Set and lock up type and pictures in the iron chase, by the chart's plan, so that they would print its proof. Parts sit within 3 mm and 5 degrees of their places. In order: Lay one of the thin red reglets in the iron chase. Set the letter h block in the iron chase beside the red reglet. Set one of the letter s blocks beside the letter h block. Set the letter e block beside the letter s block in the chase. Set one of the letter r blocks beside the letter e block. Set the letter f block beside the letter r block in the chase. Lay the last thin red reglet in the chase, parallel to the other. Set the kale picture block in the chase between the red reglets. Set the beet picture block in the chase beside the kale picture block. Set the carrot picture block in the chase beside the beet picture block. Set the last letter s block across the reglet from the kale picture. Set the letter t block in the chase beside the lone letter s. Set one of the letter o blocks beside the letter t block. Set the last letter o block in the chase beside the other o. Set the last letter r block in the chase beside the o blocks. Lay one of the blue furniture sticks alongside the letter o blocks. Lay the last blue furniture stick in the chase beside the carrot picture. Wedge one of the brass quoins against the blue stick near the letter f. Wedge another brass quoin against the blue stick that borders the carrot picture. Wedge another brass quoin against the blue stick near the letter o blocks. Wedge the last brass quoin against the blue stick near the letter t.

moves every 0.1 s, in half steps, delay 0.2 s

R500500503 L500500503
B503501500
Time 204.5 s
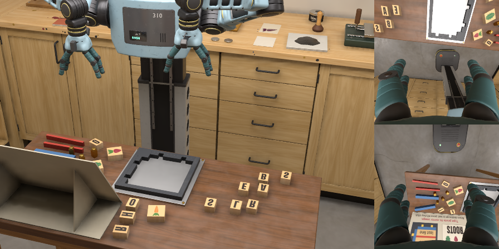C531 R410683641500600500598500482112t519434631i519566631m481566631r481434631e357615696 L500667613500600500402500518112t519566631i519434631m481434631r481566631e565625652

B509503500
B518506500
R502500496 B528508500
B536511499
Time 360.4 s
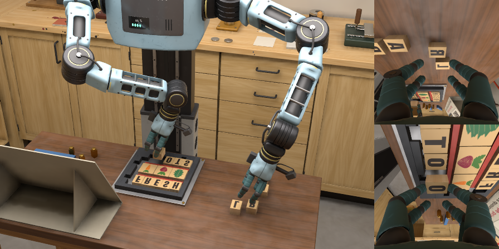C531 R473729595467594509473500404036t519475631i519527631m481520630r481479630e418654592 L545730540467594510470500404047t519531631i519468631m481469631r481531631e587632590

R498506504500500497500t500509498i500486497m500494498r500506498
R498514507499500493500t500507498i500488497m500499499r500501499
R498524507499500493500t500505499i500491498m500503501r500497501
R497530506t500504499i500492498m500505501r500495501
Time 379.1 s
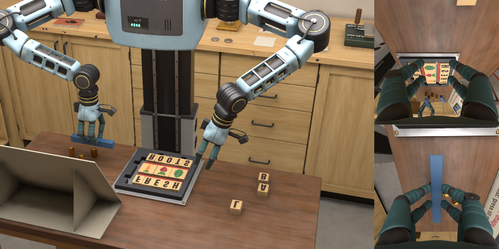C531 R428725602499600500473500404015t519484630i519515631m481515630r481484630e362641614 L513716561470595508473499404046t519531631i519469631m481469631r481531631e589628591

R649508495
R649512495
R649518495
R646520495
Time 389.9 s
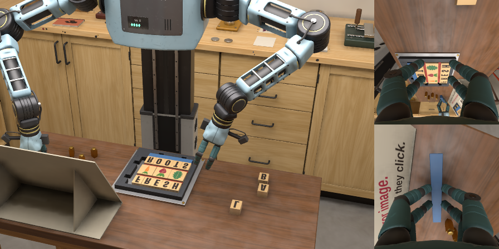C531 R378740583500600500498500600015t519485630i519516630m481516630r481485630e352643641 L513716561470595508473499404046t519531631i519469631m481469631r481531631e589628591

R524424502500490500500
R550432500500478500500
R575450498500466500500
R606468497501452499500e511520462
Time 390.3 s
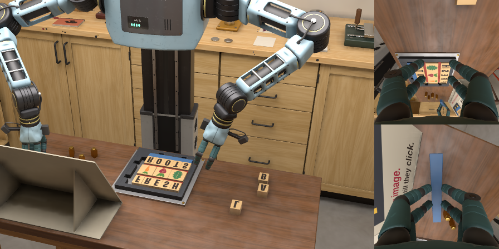C531 R383729583500600500491500600015t519485630i519516630m481516630r481485630e350638643 L513716561470595508473499404046t519531631i519469631m481469631r481531631e589628591

R632478498503440500500e522534441 Le497494494
R649484495501432501500
R656488497500428500500
R659494497500428500500
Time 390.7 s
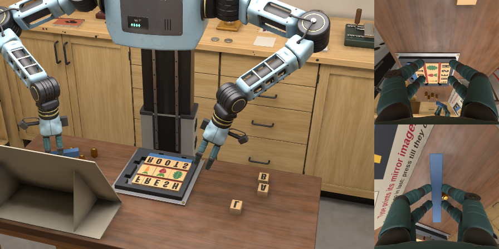C531 R405725582499600500457499590015t519485630i519516630m481516630r481485630e353643635 L513716561469595508473499404046t519531631i519469631m481469631r481531631e588628591

R660502499500428497500
R659510497500428497500
R659520497500428497500
R650524497500432500500
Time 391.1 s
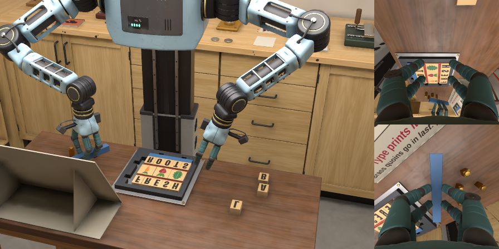C531 R428726582500600501427499569015t519485630i519516630m481516630r481485630e364653620 L513716561470595508473499404046t519531631i519469631m481469631r481531631e588627591

R636524499499438499500
R609520500499450499500
R581516502499462499500
R551512502499476499500
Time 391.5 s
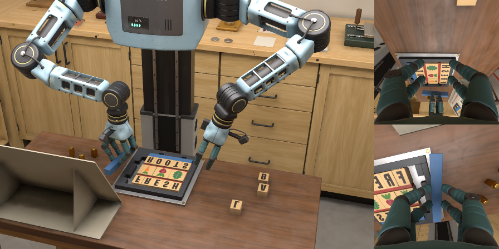C531 R452730581499600501407499538015t519485630i519516630m481516630r481485630e381661608 L514716561469595508473499404046t519531631i519469631m481469631r481531631e588627591

R527506502
hold
hold
hold
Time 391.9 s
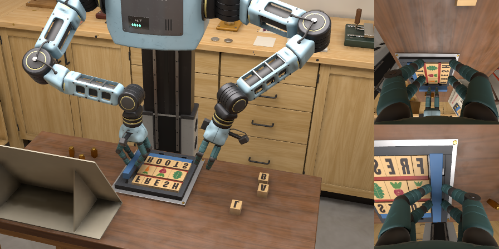C531 R459731581499600500404499527015t519485630i519516630m481516630r481485630e387662605 L514716561469595508473499404046t519531631i519469631m481469631r481531631e588627591

hold
hold
R497498503
R494498503500498500500
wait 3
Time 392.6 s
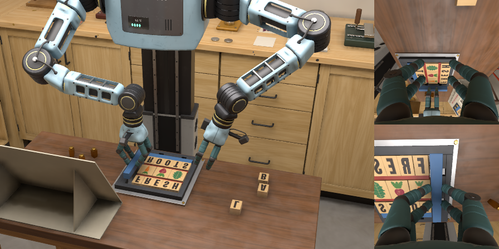C531 R458731581500600500404500527015t519485630i519516630m481516630r481485630e387662605 L514716561469595508473499404046t519531631i519469631m481469631r481531631e588627591

hold
R503510503504502507500
R507520504508502514500
R510524505509502516500
R506520503507500513500
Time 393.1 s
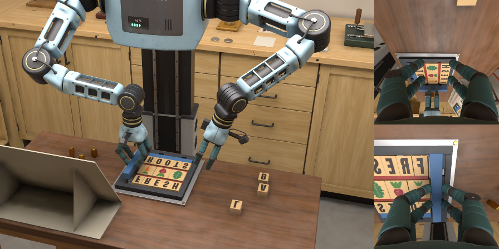C531 R458733581496600502404496527015t519485630i519516630m481516630r481485630e389662604 L513716561469595508473499404046t519531631i519469631m481469631r481531631e588627591

R504512502
R501506501
R504502502497500497500
R506500500497500491500
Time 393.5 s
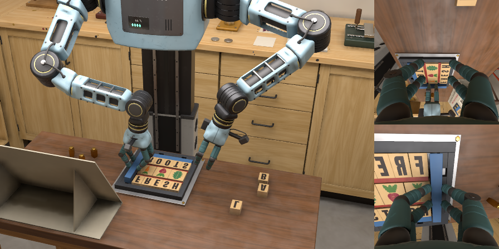C531 R460736581491599505404489527015t519485630i519516630m481516630r481485630e394663603 L514716561469595508473499404046t519531631i519469631m481469631r481531631e588627591

R503500500498500489500
R500500500499500484500
R494500500501500486500
R492500500502500487500
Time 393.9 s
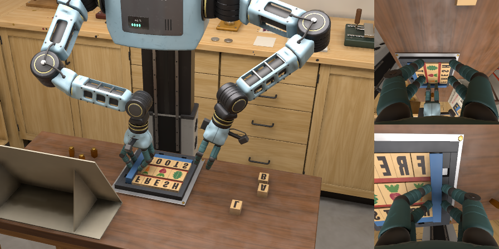C531 R460736581495600504404494527015t519485630i519516630m481516630r481485630e392664604 L513716561469595508473499404046t519531631i519469631m481469631r481531631e588627591

R492500500
R496500498
R497500500497500500500
R499502501493500501500
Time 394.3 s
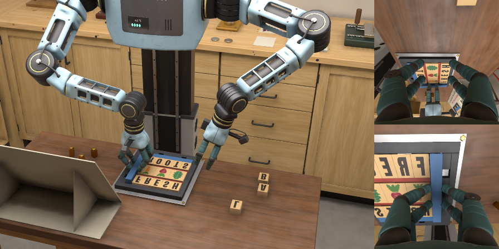C531 R460736581501600505404500527015t519485630i519516630m481516630r481485630e389663605 L513716561469595508473499404046t519531631i519469631m481469631r481531631e588627591

R500502506491500503500
R500504506491500503500
hold
hold
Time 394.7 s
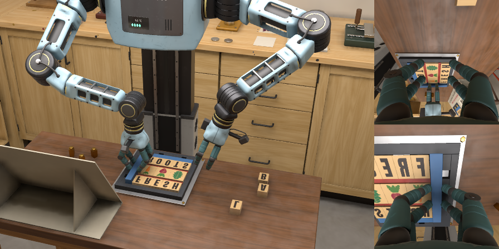C531 R460736581500600501404500527015t519485630i519516630m481516630r481485630e389664605 L514716561469595508473499404046t519531631i519469631m481469631r481531631e588627591

hold
hold
Rt500504499i500493498m500493498r500507498
Rt500499500i500499500m500499500r500499500
Rt500498500i500502500m500502500r500498500
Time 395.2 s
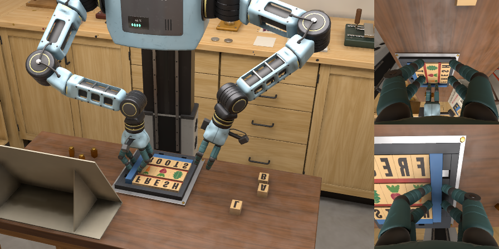C531 R460737581500600500404500527015t519484630i519516630m481516630r481485630e389664605 L514716561469595508473499404046t519531631i519469631m481469631r481531631e588627591

Rt500497500i500503500m500502500r500497500
hold
hold
hold
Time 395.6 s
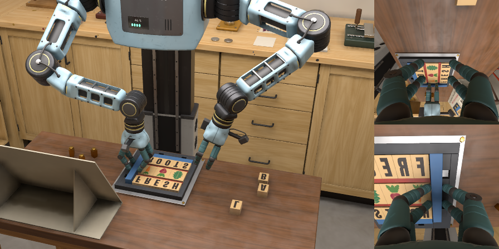C531 R460737581500600500404500527021t519482630i519519631m481519631r481483630e389664606 L513716561469595508473499404046t519531631i519469631m481469631r481531631e588627591

Rr500498500
R497494503t500499500
R497484503r500498500
R490472504501496499500r500498501
R480466508504486499500t500499501i500501500m500501500
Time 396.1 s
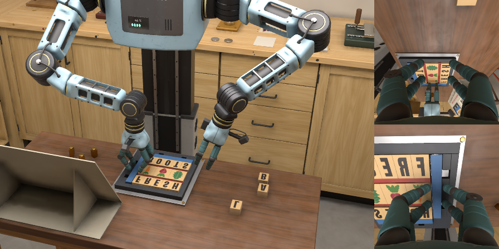C531 R460736581500600500404500527022t519481630i519519631m481519631r481481630e389663605 L514716561469595508473499404046t519531631i519469631m481469631r481531631e588627591

R457466513507470499500t500498501m500502500
R433470519511454498500r500499500
R407472524516436499500i500501500
R384476531520420501500
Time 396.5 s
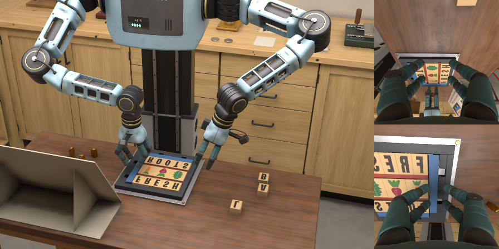C531 R454730582501600503401500513024t519480631i519520631m481520631r481480631e383659606 L514716561469595508473499404046t519531631i519469631m481469631r481531631e588627591

R367478533523410504500
R357484534525404507500
R354492534524402511500
R353498533524402514500
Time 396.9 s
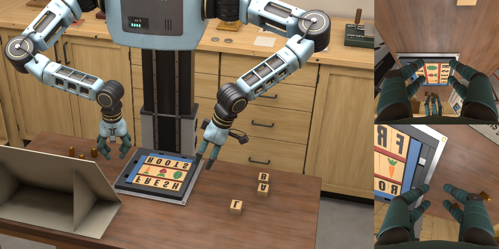C531 R433727587495599514406500465025t519479631i519521631m481520631r481479631e369650610 L513716561469595508473499404046t519531631i519469631m481469631r481531631e588627591

R360504529521406516500
R372508524516416518500
R395510519512430516500
R420508514508448512500
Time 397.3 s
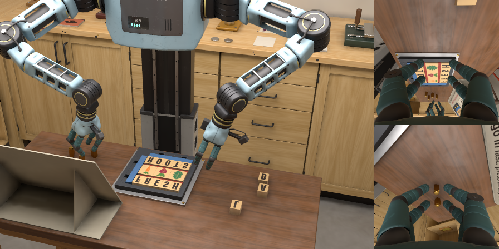C531 R410727592478596517438500422025t519479631i519521631m481520631r481479631e361642617 L513716561469595508473499404046t519531631i519469631m481469631r481531631e588627591

R447506511505466509500
hold
hold
hold
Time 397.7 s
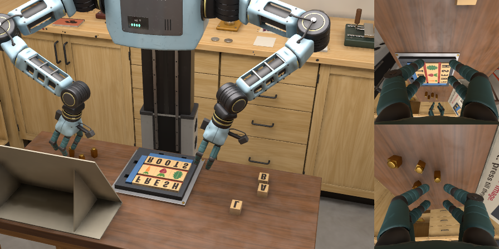C531 R399728593470594514459500409025t519479631i519521631m481521631r481479631e358640620 L513716561469595508473499404046t519531631i519469631m481469631r481531631e588627591

hold
hold
hold
R499516501t500502499i500497499m500498499r500503499
R499534501t500506498i500492498m500492498r500508498
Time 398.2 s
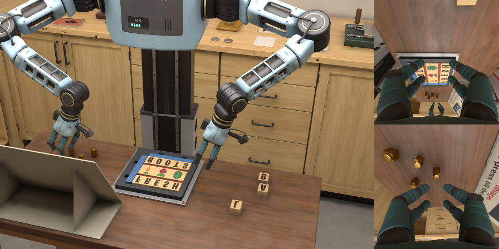C531 R398728593469594514459500409025t519479631i519521631m481520631r481479631e358640620 L513716561469595508473499404046t519531631i519469631m481469631r481531631e588627591

R501544501t500502500i500497500m500498500r500502500
R501542501t500504499i500493498m500494498r500506498
R501534501t500497501i500504501m500503501r500497501
R500526503i500504501
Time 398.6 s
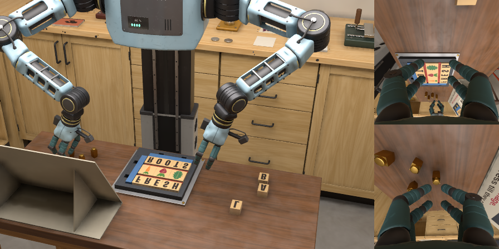C531 R398735593469594515459501409017t519483630i519516630m481516630r481484630e359643619 L513716561469595508473499404046t519531631i519469631m481469631r481531631e588627591

Rm500504502r500496502
R500506503
hold
hold
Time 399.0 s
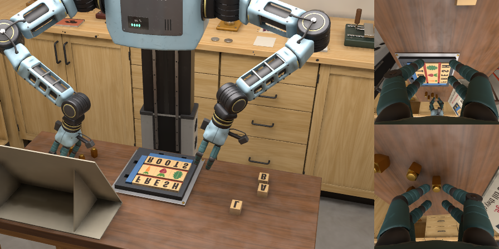C531 R398738593469594514459500409023t519480631i519519631m481519631r481481631e360644618 L513716561469595508473499404046t519531631i519469631m481469631r481531631e588627591

hold
hold
R501500501
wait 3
Rt500504500i500496500m500495500r500505500
hold
Rt500504500i500495500m500495500r500506500
Rt500504500i500496500m500495500r500506500
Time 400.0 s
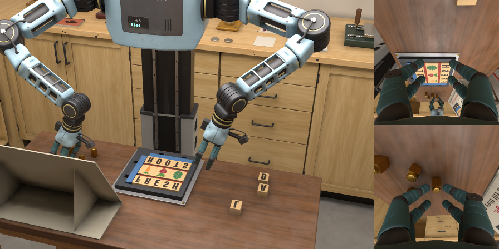C531 R399738593469594514459500409020t519482631i519518631m481517631r481482631e361644618 L513716561469595508473499404046t519531631i519469631m481469631r481531631e588627591

Rt500504500i500496500m500495500r500506500
Rt500499500i500501500m500495500r500506500
Rt500499500m500495500r500506500
Rm500495500r500506500
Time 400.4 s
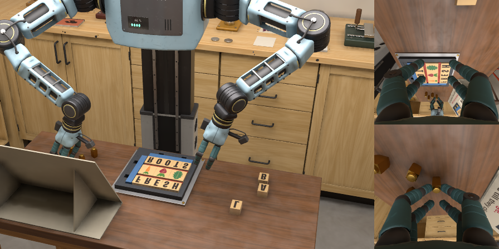C531 R399738593469594514459500409014t519485631i519515631m481511631r481490631e361644618 L513716561469595508473499404046t519531631i519469631m481469631r481531631e588627591

Rm500495500
Rt500505498i500492497m500493496r500507496
Rt500515494i500477490m500479488r500521488
Rt500523489i500467481m500469478r500532477
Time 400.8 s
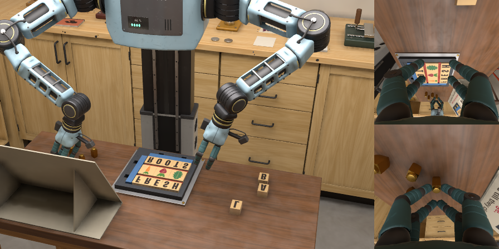C531 R399738593469594514459500409014t519485631i519515631m481507631r481494632e361644618 L513716561469595508473499404046t519531631i519469631m481469631r481531631e588627591

Rt500524488i500465479m500467476r500533475
hold
Ri500466478
hold
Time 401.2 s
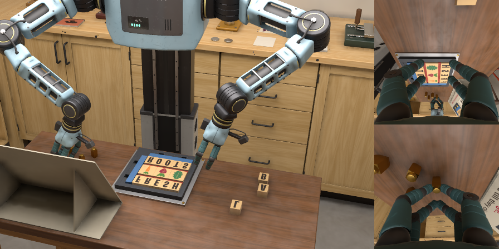C531 R398738593469594514459500409009t519487630i519513630m481506630r481496630e361644618 L513716561469595508473499404046t519531631i519469631m481469631r481531631e588627591

R500494503
R500470503
R503446500
R516428496
R532426490500498500500
R557440479500496500500e521490458
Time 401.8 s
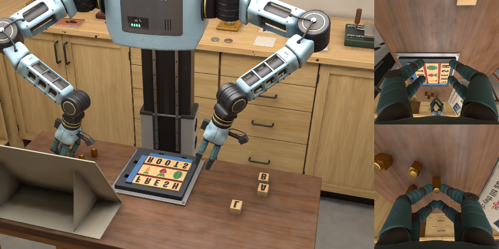C531 R399733593469594514459500409009t519487630i519513630m481506630r481496630e359641619 L513716561469595508473499404046t519531631i519469631m481469631r481531631e588627591

R583458466500492500500e545504434
R612474456500490500500
R631484450500488500500
R643494446500488500500
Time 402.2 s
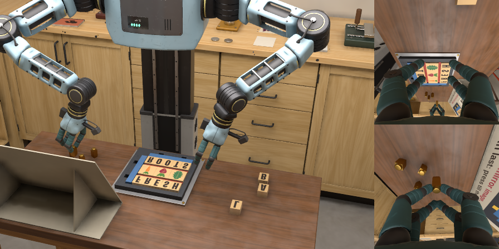C531 R409723589469594513462500408009t519487630i519513630m481506630r481496630e365641610 L513716561470595508473499404046t519531631i519469631m481469631r481531631e588627591

R643504446500488500500
R633512450499490499500
R616516458499490499500
R590514468
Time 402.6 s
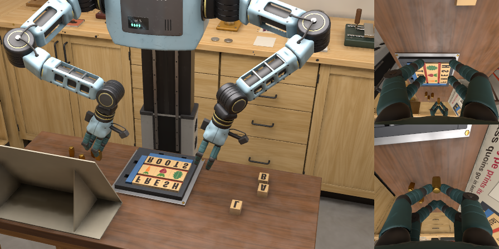C531 R432723580467594512468500405009t519487630i519513630m481506630r481496630e384647596 L513716561470595508473499404046t519531631i519469631m481469631r481531631e588627591

R562512478499494499500
R533508488
R513504496
hold
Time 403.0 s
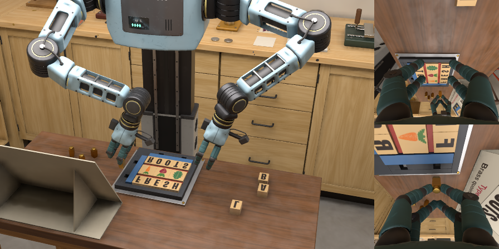C531 R447725574466594510472501404009t519487630i519513630m481506630r481496630e397649592 L514716561469595508473499404046t519531631i519469631m481469631r481531631e588627591

hold
hold
R499498501499500499500
hold
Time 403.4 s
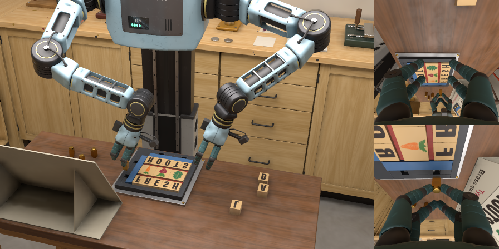C531 R448726574467594510472500404009t519487630i519513630m481506630r481496630e398649591 L514716561469595508473499404046t519531631i519469631m481469631r481531631e588627591

hold
R497510503498500504500
R497522503498498507500
R498528504
R500526503
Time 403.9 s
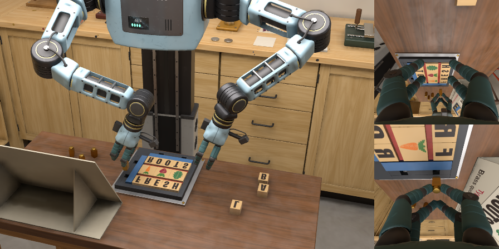C531 R448727574465593509473499404009t519487630i519513630m481506630r481496630e398650591 L513716561469595508473499404046t519531631i519469631m481469631r481531631e588627591

R500520503
R501512501500500500500
R503506500
R503506500
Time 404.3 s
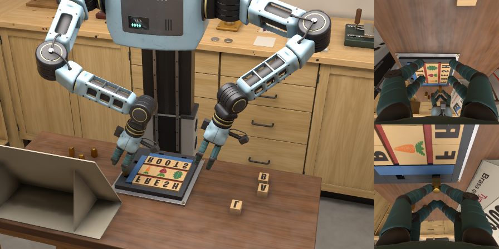C531 R448731573464593509473499404009t519487630i519513630m481506630r481496630e400652592 L514716561469595508473499404046t519531631i519469631m481469631r481531631e588627591

R501510501
R500514503
R498518504
R497520503
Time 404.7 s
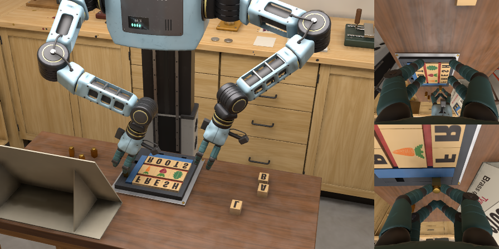C531 R449733573464593509473499404009t519487630i519513630m481506630r481496630e402652592 L514716561469595508473499404046t519531631i519469631m481469631r481531631e588627591

R497520503
R497518503
R497516503
R497514503
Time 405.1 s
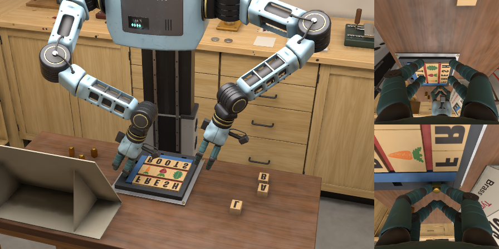C531 R449736573464593509473499404009t519487630i519513630m481506630r481496630e403654592 L514716561469595508473499404046t519531631i519469631m481469631r481531631e588627591

R497516503
hold
R497514503
hold
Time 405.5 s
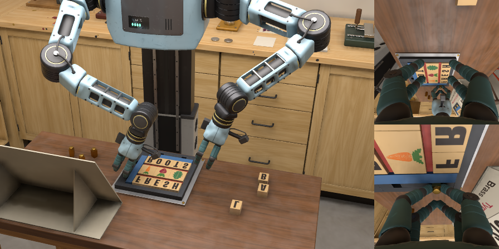C531 R449736573465593508473499404009t518487630i519513630m481506630r481496630e403654593 L513716561469595508473499404046t519531631i519469631m481469631r481531631e588627591

hold
R497506503
R499498501
R499494501
R499492501
hold
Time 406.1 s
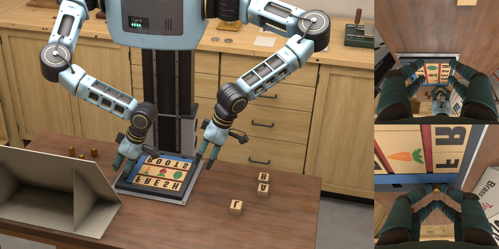C531 R449736573465593509473499404009t518487630i519513630m481506630r481496630e402654593 L513716561469595508473499404046t519531631i519469631m481469631r481531631e588628591

hold
hold
R499496501t500512494i500481491m500482490r500518489
R499498501t499500500i500499500m500501500r500501500
R499500501t500498500i500502500m500502500r500498500
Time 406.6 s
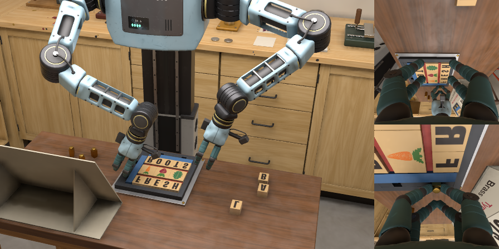C531 R449736573464593509473499404010t519487630i519513630m481506630r481496631e403654592 L514716561469595508473499404046t519531631i519469631m481469631r481531631e589627591

R499498501t500496500i500504500m500504500r500496500
R497486503t500494500i500507500m500510500r500488500
R496474504500502500500t500493500i500507500m500510500r500488500
R488462511500506500500t500497500i500502500r500490500
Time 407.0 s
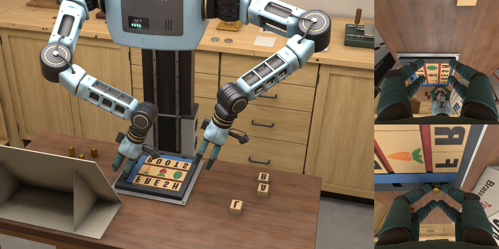C531 R449735573464593509473499404021t518481631i519518631m481513631r481488631e403653592 L514716561469595508473499404046t519531631i519469631m481469631r481531631e588627591

R474460519500514500500t500501500m500505500
R452462534500526500500i500499500r500497500
R432470550501536499500
R410478565501548499500e396496547
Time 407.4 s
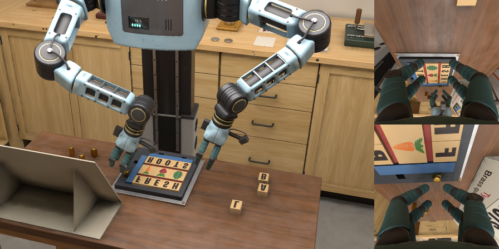C531 R446729576465593511467499406023t518480631i519519631m481519631r481481631e396651592 L514716561469595508473499404046t519531631i519469631m481469631r481531631e588627591

R394484574500556497500
R385492579500562497500
R385498582500562500500
R394506577500558500500
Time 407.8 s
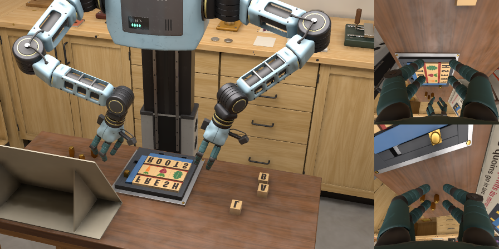C531 R427726588473594521437499422023t518481631i519520631m481520631r481480631e377649602 L513716561469595508473499404046t519531631i519469631m481469631r481531631e588627591

R408512569500552500500
R429512553501540499500
R451510538503528500500
R471506522501516501500
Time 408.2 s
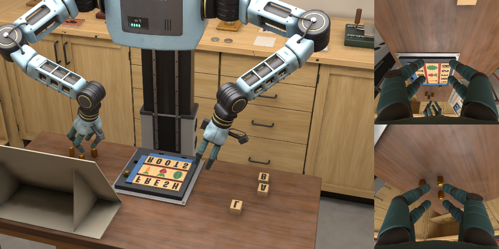C531 R414727598480594527419500442023t518481631i519520631m481520631r481480631e362646617 L513716561469595508473499404046t519531631i519469631m481469631r481531631e588627591

hold
R496500504
hold
hold
